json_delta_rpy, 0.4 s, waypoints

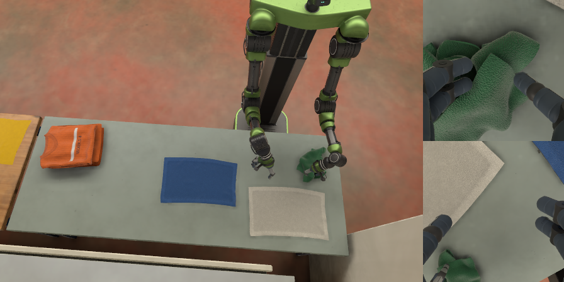R 646 -121 1032, 14 0 -99, -63 -77 -9, 89, tips 0 -54 145, 12 52 147, -12 52 146. L 579 216 860, 0 0 -100, 22 -97 0, 43, tips 0 30 145, 12 -30 147, -12 -30 146. Base. Camera 1185 -385 2599, -40 -2 -91, -8 100 2

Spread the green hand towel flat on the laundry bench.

{"right": {"position": {"x": 0.0, "y": 0.0, "z": 0.1}, "thumb": {"thumb_x": 0.0, "thumb_y": -0.3, "thumb_z": 0.0}, "index": {"index_x": 0.0, "index_y": 0.4, "index_z": 0.0}, "middle": {"middle_x": 0.0, "middle_y": 0.4, "middle_z": 0.0}}, "left": {"position": {"x": -1.3, "y": -0.4, "z": -2.9}, "rotation": {"roll": 0.0, "pitch": -0.1, "yaw": 0.0}, "grip": 0.36, "thumb": {"thumb_x": 0.0, "thumb_y": 1.5, "thumb_z": 0.3}, "index": {"index_x": 0.0, "index_y": -1.0, "index_z": 0.2}, "middle": {"middle_x": 0.0, "middle_y": -1.1, "middle_z": 0.2}}, "base": {"forward": -0.1, "left": 0.0, "turn_left": 0.0}}
